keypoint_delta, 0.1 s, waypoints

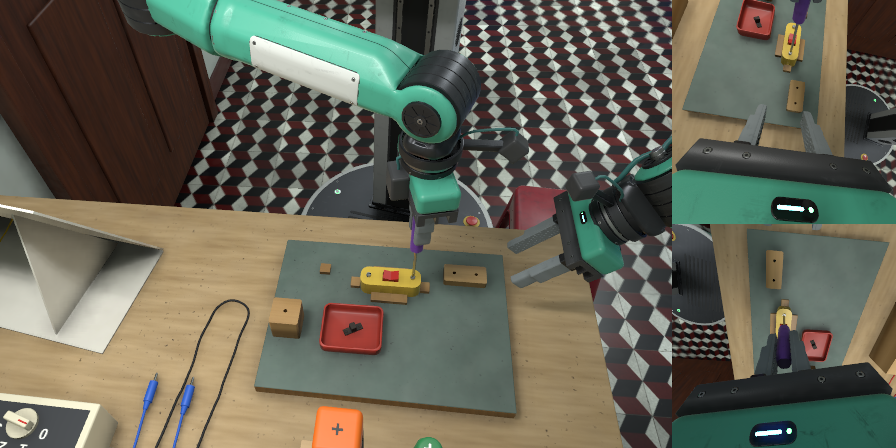R 85 543 444, -1 100 0, 13 0 -99, 16. L 222 599 427, -66 75 8, 12 0 99, 46. Camera 700, -3 77 64, 100 4 0

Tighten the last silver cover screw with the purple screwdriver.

R499502500517499480483499519 L501500500498500500498500500
